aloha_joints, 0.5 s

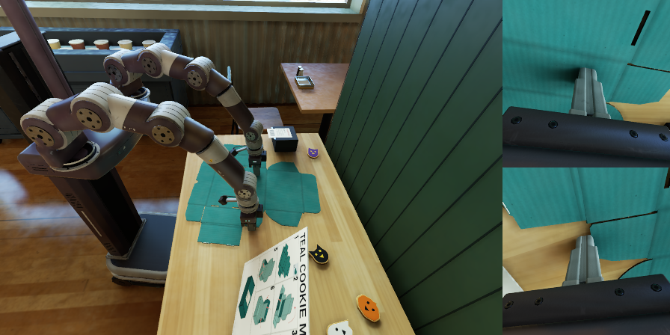R joints 0 68 21 54 -1 30 0, 584 -195 794, 12 -1 -99, 0 100 -1, 0. L joints -12 73 12 56 -3 33 14, 583 83 796, 11 0 -99, 0 100 0, 0. Torso joints 760. Base. Camera 598 -667 1545, -4 72 -69, 100 9 3
[-0.208, 1.278, 0.208, 0.980, -0.045, 0.570, 0.242, 0.00, 0.007, 1.185, 0.362, 0.949, -0.016, 0.527, 0.002, 0.00, 0.760, 0.000, 0.000, 0.000]

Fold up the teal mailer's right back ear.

[-0.208, 1.294, 0.210, 0.970, -0.035, 0.556, 0.234, 0.00, -0.025, 1.071, 0.371, 1.023, -0.004, 0.559, 0.024, 0.00, 0.760, 0.000, 0.000, 0.000]
